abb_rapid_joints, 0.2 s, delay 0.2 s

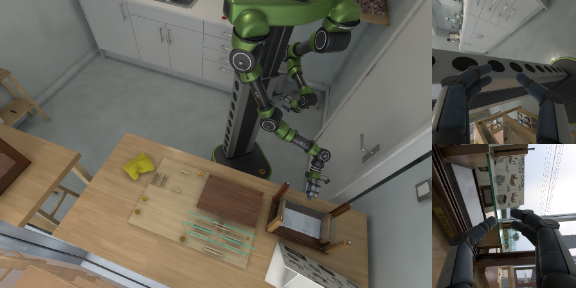R joints -46 26 49 -52 -78 98, 616 8 946, 77 -64 1, 0 1 100, 23, tips 0 -21 145, 12 19 146, -12 19 146. L joints -8 -52 136 0 -106 -150, -12 189 952, -84 -21 -50, 42 33 -84, 41, tips 0 30 146, 12 -29 146, -12 -29 147. Torso joints 716. Base. Camera 815 -663 2038, -50 24 -83, 34 94 6
T_ROB_R: MoveAbsJ [-45.7,26.3,49.0,-52.0,-77.8,98.4], vmax, fine, tool0;
T_ROB_R: g_MoveTo 22.7;
T_ROB_R: Set_thumb [0.0,-20.7,145.1];
T_ROB_R: Set_index [11.5,19.2,146.1];
T_ROB_R: Set_middle [-11.5,19.1,146.3];
T_ROB_L: MoveAbsJ [-8.4,-51.8,135.9,0.2,-106.1,-149.5], vmax, fine, tool0;
T_ROB_L: g_MoveTo 41.4;
T_ROB_L: Set_thumb [0.0,29.9,145.7];
T_ROB_L: Set_index [11.5,-28.5,146.2];
T_ROB_L: Set_middle [-11.5,-28.7,146.6];
Set_torso [716.5];
Set_base [0.0,0.0,0.0];

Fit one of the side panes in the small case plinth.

T_ROB_R: MoveAbsJ [-38.5,26.3,59.5,-48.6,-87.1,66.5], vmax, fine, tool0;
T_ROB_R: g_MoveTo 12.6;
T_ROB_R: Set_thumb [0.0,-12.4,143.1];
T_ROB_R: Set_index [11.5,13.1,145.2];
T_ROB_R: Set_middle [-11.5,11.8,145.3];
T_ROB_L: MoveAbsJ [-8.5,-51.8,135.9,0.2,-106.1,-149.4], vmax, fine, tool0;
T_ROB_L: g_MoveTo 40.9;
T_ROB_L: Set_thumb [0.0,29.7,145.7];
T_ROB_L: Set_index [11.5,-28.6,146.1];
T_ROB_L: Set_middle [-11.5,-28.4,146.5];
